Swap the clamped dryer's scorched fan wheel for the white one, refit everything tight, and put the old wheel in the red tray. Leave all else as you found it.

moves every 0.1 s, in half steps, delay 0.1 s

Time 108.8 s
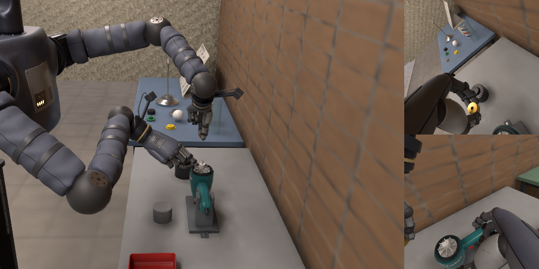C523 R485634518548572550572500430057t515497625i515596625m506543574r490540565l479539557e441616434 L504628544500600500511500401013t515467624i524440625m507438625r490457556l478458551e465553580

R415542441496502504500e459524447 L502544430498472500500e511532417
R432566452496502504500l500500502e456526456 L502542458498478498500t501478492i498509497
R447586464494502504500m500500501e455530464 L501534486500486498500
R466590479494500504500e460528477 L500520500500492500500
R481582490496500504500e469522489
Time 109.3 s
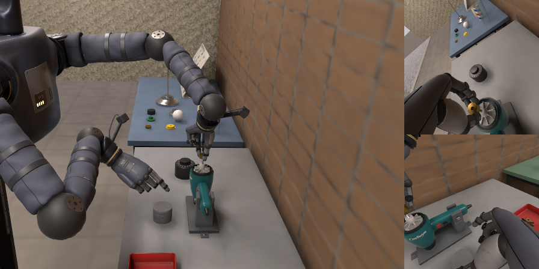C523 R469652506546575547571500430057t515497625i515596625m506543574r490540566l478539559e430623423 L505637534500600500529500404013t515467624i523440625m507438625r490457556l478458551e467560567

R492564495e482514498
R496544498
R500522500498500500500
hold
hold
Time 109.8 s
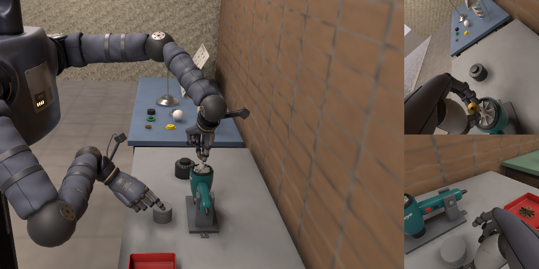C523 R468662506546577546571500429057t515497625i515596625m506543575r490540566l478539559e427625422 L505637534500600500529500404013t515467624i523440625m507438625r490457556l478458551e467560567

hold
L500504500
L500508500
L500512500
L500510500
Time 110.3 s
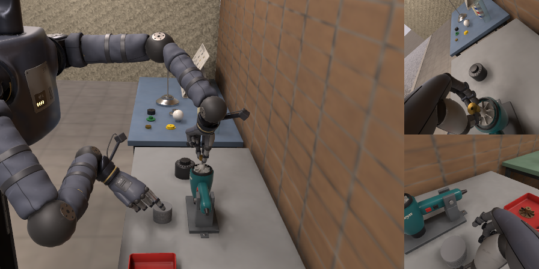C523 R468662506545577545571500429057t515497625i515596625m506543575r490540566l478539559e427625422 L505639534500600500529500404013t515467624i523440625m507438625r490457556l478458551e467561567

L500508500
L500506500
L500504500
hold
hold
